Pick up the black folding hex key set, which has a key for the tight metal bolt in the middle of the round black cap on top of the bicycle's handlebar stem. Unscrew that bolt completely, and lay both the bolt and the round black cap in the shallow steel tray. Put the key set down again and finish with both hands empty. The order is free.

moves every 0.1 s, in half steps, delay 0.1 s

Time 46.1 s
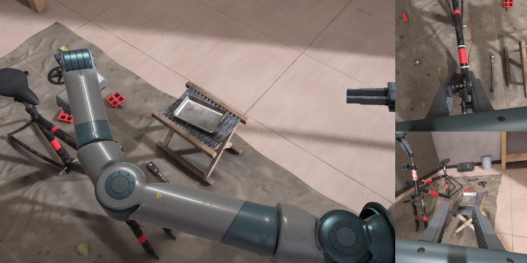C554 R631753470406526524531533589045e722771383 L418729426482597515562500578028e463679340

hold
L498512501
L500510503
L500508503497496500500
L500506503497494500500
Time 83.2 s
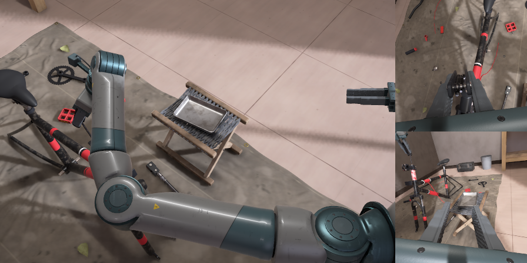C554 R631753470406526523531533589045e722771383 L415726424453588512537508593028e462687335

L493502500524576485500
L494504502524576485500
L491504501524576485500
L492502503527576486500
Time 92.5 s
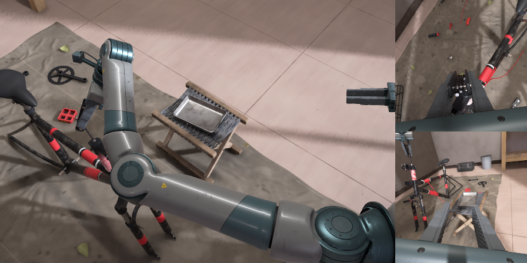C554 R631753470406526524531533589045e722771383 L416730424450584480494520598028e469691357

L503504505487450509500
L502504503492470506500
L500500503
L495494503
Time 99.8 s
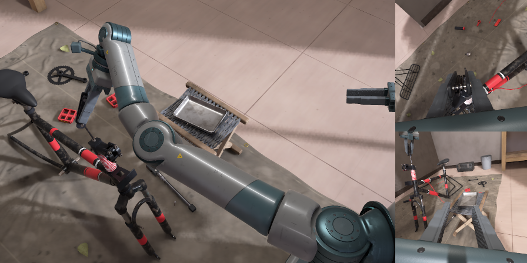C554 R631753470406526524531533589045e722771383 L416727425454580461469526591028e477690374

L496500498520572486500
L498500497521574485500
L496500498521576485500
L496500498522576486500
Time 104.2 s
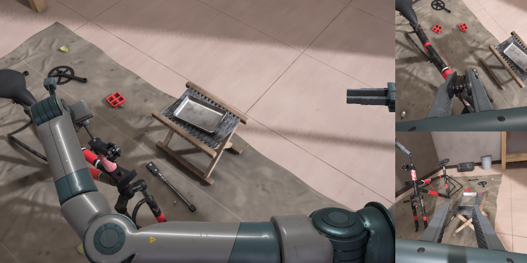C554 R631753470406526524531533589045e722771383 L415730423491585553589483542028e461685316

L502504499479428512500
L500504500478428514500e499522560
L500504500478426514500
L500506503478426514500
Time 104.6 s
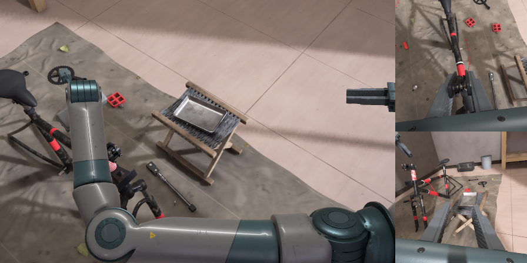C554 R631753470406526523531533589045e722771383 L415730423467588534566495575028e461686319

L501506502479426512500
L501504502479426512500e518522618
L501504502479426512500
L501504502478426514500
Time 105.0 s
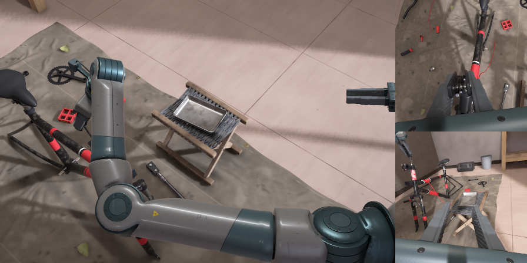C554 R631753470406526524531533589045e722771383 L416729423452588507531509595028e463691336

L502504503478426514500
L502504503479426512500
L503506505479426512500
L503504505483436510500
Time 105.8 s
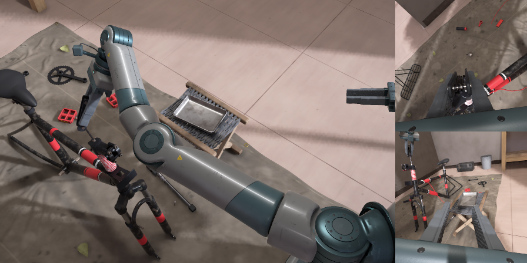C554 R631753470406526524531533589045e722771383 L416729424455578457463528589028e478692376

L493486505500500500500
L493486505505514497500
L492490503509530496500
L493496500514550492500
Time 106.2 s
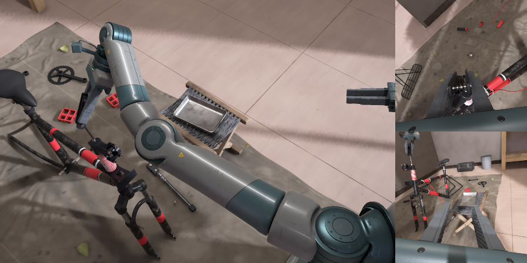C554 R631753470406526524531533589045e722771383 L416727425454579459466527590028e479690377

L495500496517562490500e434506370
L496500498520570486500
L498500497520574486500
L496500498521574485500
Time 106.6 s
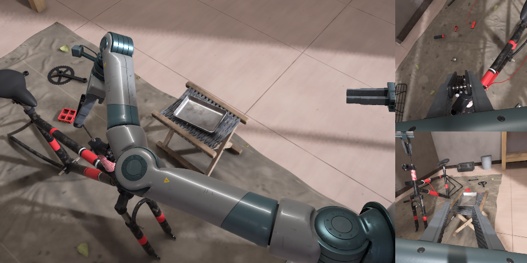C554 R631753470406526523531533589045e722771383 L415726424448584483498519598028e470692359

L494500499522576486500
L494500499522576486500
L496500501522576486500
L496500501522576486500
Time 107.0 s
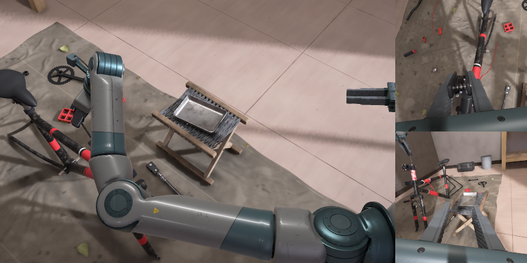C554 R631753470406526523531533589045e722771383 L414726424453587514539507592028e463690338

L494500502524574485500
L494502502524574485500
L494504502524574485500
L492504503525574487500
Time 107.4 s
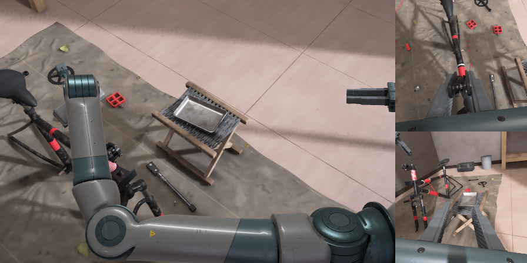C554 R631753470406526523531533589045e722771383 L414726424472587540573493568028e461686321

L491502501525574487500
L490502503525574487500
L491502504525572487500
L493504505523566488500
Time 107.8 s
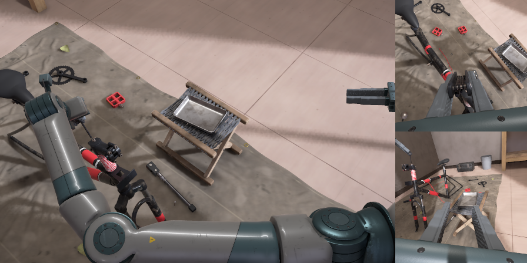C554 R631753470406526524531533589045e722771383 L413726424499582557593479532028e461685316

L495504503520554490500
L498506504513538493500
L500508503508524497500
hold
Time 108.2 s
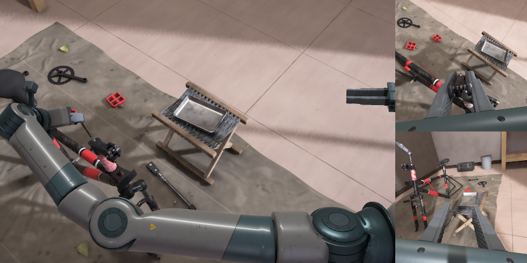C554 R631753470406526524531533589045e722771383 L413726424521575562596472501028e461689327

hold
L497504500500502500500
hold
L498504501
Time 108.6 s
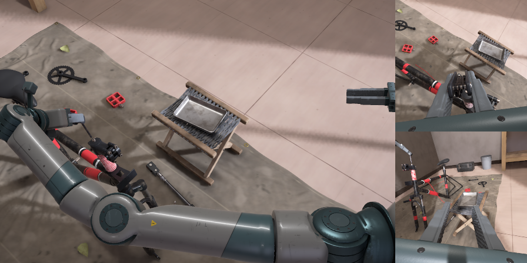C554 R631753470406526524531533589045e722771383 L413726424523575562596472498028e462689330

hold
L498506501502504499500
L498512501503512498500
L501516502505516497500
L503518500
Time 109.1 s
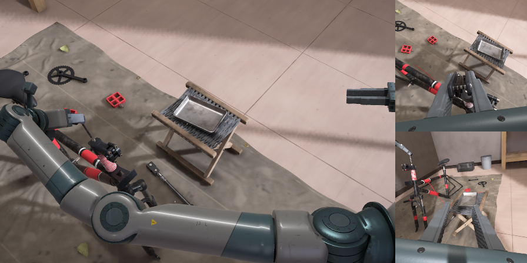C554 R631753470406526524531533589045e722771383 L413727424525574562596472495028e462690332

L502518499
L502514499
L500514500
L500514500
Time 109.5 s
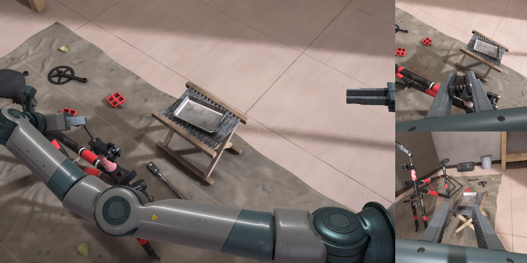C554 R631753470406526524531533589045e722771383 L413729424529573562595471490028e462691335

L500514500
hold
hold
hold
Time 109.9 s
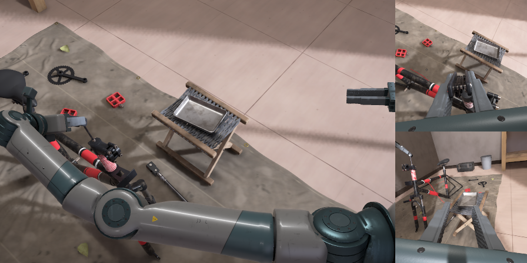C554 R631753470406526524531533589045e722771383 L414729424529572563595471490028e462691334

L497502502
L492492503
L491486504496498501500
L492482506498492501500e495482489
Re502498499 L494488502498492501500
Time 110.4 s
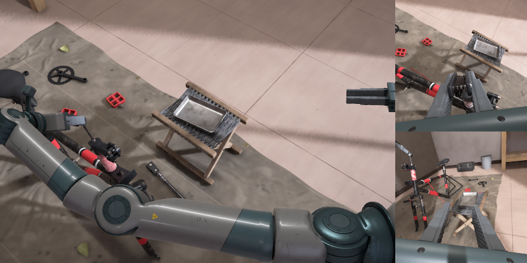C554 R631753470406526523531533589045e722771383 L413728424529573562595471490028e463690336

hold
hold
hold
hold
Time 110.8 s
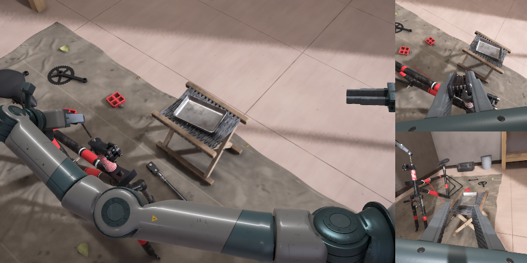C554 R631753470406526523531533589045e722771383 L412726424526574562596471494028e462690334

L498504501
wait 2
L500510500502504499500
L502514499506508498500
L502518499
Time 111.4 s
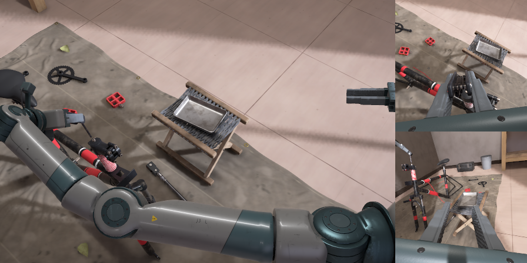C554 R631753470406526524531533589045e722771383 L413726424527573562596471493028e462690334

L502518499503504498500
L502516499
L502514499
L500514500
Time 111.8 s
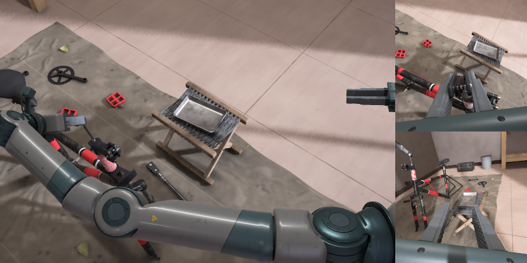C554 R631753470406526524531533589045e722771383 L413728424529572563595470489028e462691334

L500514500
hold
hold
hold
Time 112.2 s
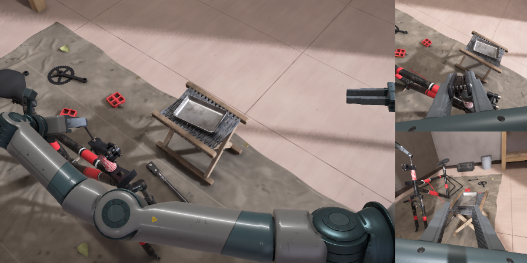C554 R631753470406526524531533589045e722771383 L414730424529572563595470490028e462691333

L497504500497490502500
L496504498491476504500
L498504497484458509500
L499504498481444511500
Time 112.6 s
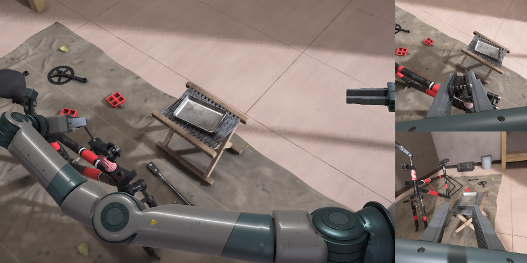C554 R631753470406526523531533589045e722771383 L414730424526573563595471494028e462691329

L500504497479434515500
L500504497479430515500
L502504496478428514500
L502506499477428512500
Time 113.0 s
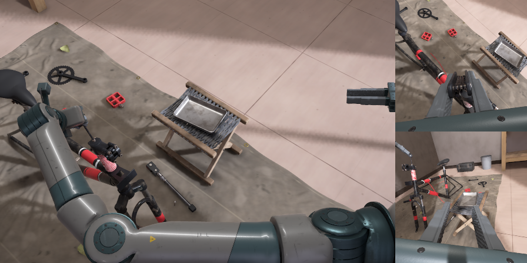C554 R631753470406526524531533589045e722771383 L414730423500581559593479529028e461684314

L502506499477428512500
L500506500477428512500
L500504500478428511500e499530567
L498504501478426511500
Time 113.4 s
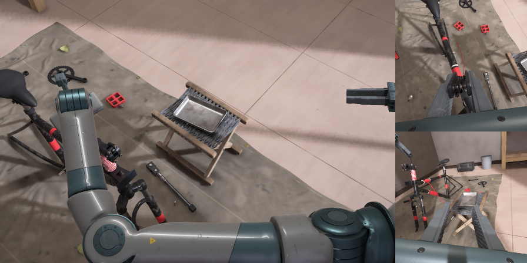C554 R631753470406526523531533589045e722771383 L415729423473586543576491565028e461685316

L500504500478426511500
L500504500478426514500e513534614
L501504502478426514500
L501504502477426512500
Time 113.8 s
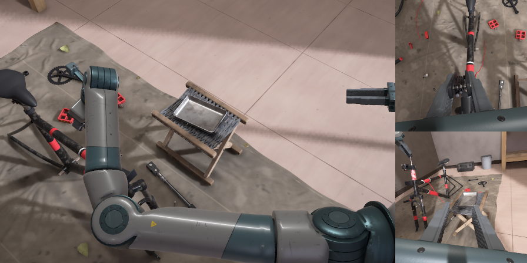C554 R631753470406526524531533589045e722770383 L415729423455588518544504590028e462691331

L501504502478426511500
L501504502478424511500
L502504503479424512500
L503504505479428512500
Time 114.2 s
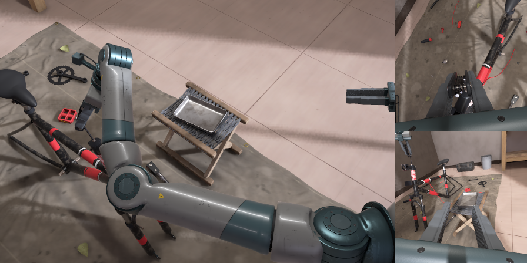C554 R631753470406526524531533589045e722771383 L415729423449585488505517598028e467695352

L505504504483438510500e557476624
L505504504486450508500
L502502503492468506500
L500500503
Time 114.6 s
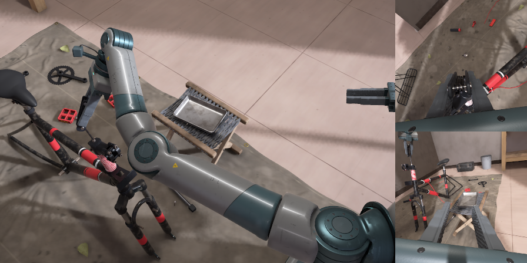C554 R631753470406526524531533589045e722771383 L416729424453579461469526591028e477693373

L495492503
L493486505500502500500
L493486505503516498500
L494492502508534494500
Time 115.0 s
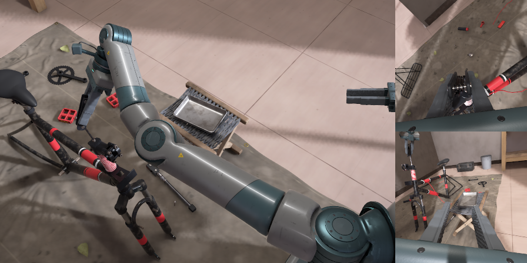C554 R631753470406526524531533589045e722771383 L416728424455578457462527589028e479691377

L492498499513552491500e441508390
L493500497518564487500
L496500498520572486500
L496500498521576485500
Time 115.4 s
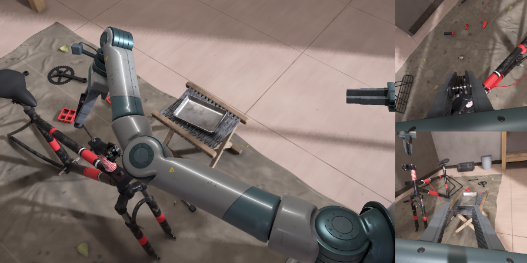C554 R631753470406526523531533589045e722771383 L415726424449582473485523596028e472692364

L496500498522576486500
L494498499522576486500
L496498501524576485500
L496498501524576485500
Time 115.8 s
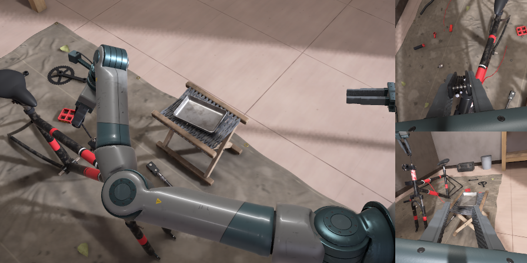C554 R631753470406526523531533589045e722771383 L414726424450587504526511596028e464691342

L496500501524576485500
L496502501524578485500
L494504502524578485500
L492504503524576485500
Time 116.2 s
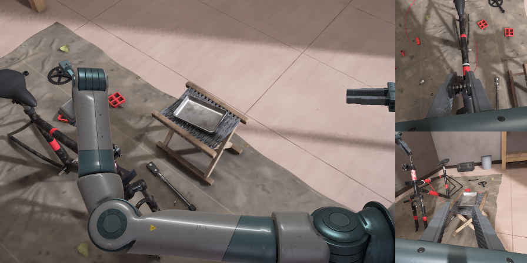C554 R631753470406526523531533589045e722771383 L414726424465588533564497577028e461687323

L492502503525576487500
L492500503527574486500
L491500504527574486500
L491502504525572487500
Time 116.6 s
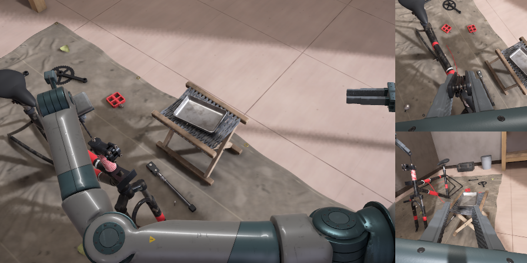C554 R631753470406526523531533589045e722771383 L413726424491584553589483543028e461684316

L492504506522564489500
L495506503519554492500
L500506503514538495500
L501508502508524497500
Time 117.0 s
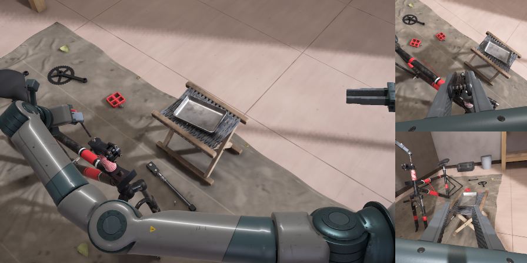C554 R631753470406526524531533589045e722771383 L412726424518576562596473505028e461688327

hold
hold
L498506501500502500500
hold
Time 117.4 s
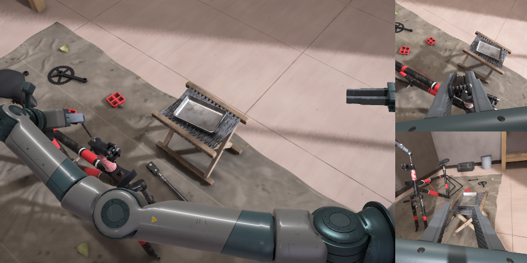C554 R631753470406526524531533589045e722771383 L412726424526574562596471494028e462690333

hold
hold
L498508501502504499500
L501514502503508498500
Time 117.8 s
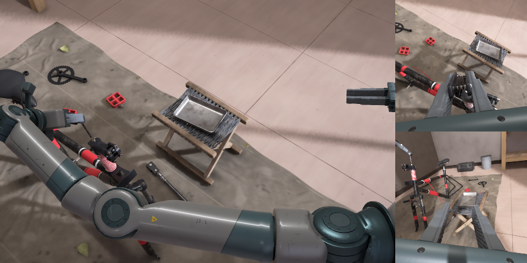C554 R631753470406526524531533589045e722771383 L413726424526574562596471494028e462690334

L503516500
L503518500500506497500
L502514499
L500514500
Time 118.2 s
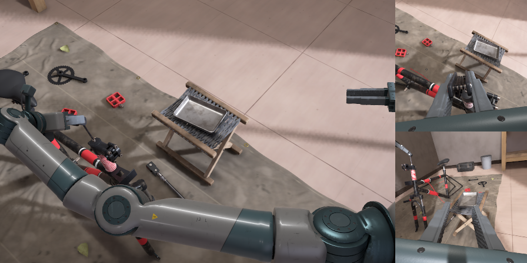C554 R631753470406526524531533589045e722771383 L413728424529572562595470490028e462690335

L500514500500500500500
L500514500
L499510498
hold
